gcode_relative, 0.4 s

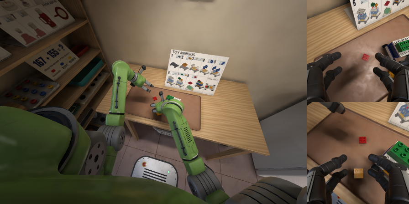R 476 85 102, 51 36 -78, 58 -82 0, 44, tips 19 -30 147, 18 30 147, -18 30 147, -18 -31 147. L 574 199 172, 49 -30 -82, -52 -86 0, 72, tips 18 44 147, 18 -44 147, -18 -44 146, -18 44 147. Base. Head 15 56. Camera 101 20 697, 54 15 -83, 26 -96 0

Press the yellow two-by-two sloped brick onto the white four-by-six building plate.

T1 G91 G1 X0.2 Y-0.6 Z-36.7 A0.0 B0.0 C0.0 S45.2
T2 G91 G1 X0.0 Y0.0 Z0.0 A0.0 B0.0 C0.0 S72.3
